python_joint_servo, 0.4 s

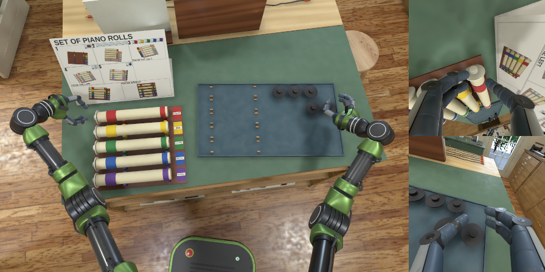R joints 25 47 64 54 -95 30, 829 -395 110, 85 12 -51, 30 -91 30, 27, tips 0 -23 145, 12 22 147, -12 22 147. L joints 45 55 54 56 -85 141, 671 589 98, 21 -41 -89, 95 -11 28, 28, tips 0 23 145, 12 -22 146, -12 -22 147. Torso joints 488. Base. Camera 290 58 1194, 29 4 -95, 11 -99 0
right.servo_j([0.431, 0.827, 1.122, 0.939, -1.655, 0.524])
right.gripper.move(0.027)
right.move_thumb(0.000, -0.023, 0.145)
right.move_index(0.012, 0.022, 0.147)
right.move_middle(-0.012, 0.022, 0.147)
left.servo_j([0.781, 0.968, 0.943, 0.972, -1.475, 2.468])
left.gripper.move(0.028)
left.move_thumb(0.000, 0.023, 0.145)
left.move_index(0.012, -0.022, 0.146)
left.move_middle(-0.012, -0.022, 0.147)
torso.move(0.488)
base.move(0.000, 0.000, 0.000)

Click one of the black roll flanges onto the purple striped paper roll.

right.servo_j([0.437, 0.824, 1.109, 0.946, -1.646, 0.524])
right.gripper.move(0.028)
left.move_thumb(0.000, 0.023, 0.146)
left.move_index(0.012, -0.021, 0.146)
